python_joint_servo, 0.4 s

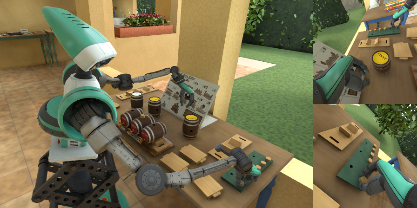R joints 48 43 -19 66 60 -64 -23, 636 -406 32, -1 0 -100, 95 31 -1, 16, tips 15 31 124, 24 62 126, 6 63 125, -10 42 56, -22 41 51. L joints 74 29 -46 73 75 -79 -2, 623 110 162, -23 -15 -96, -79 61 9, 16, tips 15 -31 124, 24 -62 125, 6 -62 125, -10 -40 66, -21 -39 60. Torso joints 205. Base. Camera 60 -865 712, 32 84 -44, 94 -35 2
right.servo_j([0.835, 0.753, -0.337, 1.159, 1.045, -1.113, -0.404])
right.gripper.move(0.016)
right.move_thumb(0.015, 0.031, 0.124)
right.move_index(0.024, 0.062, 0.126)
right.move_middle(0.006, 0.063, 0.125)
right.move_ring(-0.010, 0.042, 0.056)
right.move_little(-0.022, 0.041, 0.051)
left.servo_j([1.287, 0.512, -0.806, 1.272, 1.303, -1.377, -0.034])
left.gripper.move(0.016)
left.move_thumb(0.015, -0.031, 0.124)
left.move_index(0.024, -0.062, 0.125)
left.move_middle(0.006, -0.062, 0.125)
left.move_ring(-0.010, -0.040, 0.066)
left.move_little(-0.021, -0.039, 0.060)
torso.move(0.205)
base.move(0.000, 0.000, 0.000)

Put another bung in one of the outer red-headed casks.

right.servo_j([0.850, 0.770, -0.330, 1.192, 1.047, -1.151, -0.382])
right.gripper.move(0.001)
right.move_thumb(0.016, 0.043, 0.121)
right.move_index(0.023, 0.056, 0.123)
right.move_middle(0.006, 0.058, 0.123)
right.move_ring(-0.010, 0.043, 0.056)
right.move_little(-0.022, 0.042, 0.051)
left.move_index(0.023, -0.062, 0.125)
left.move_middle(0.006, -0.063, 0.125)
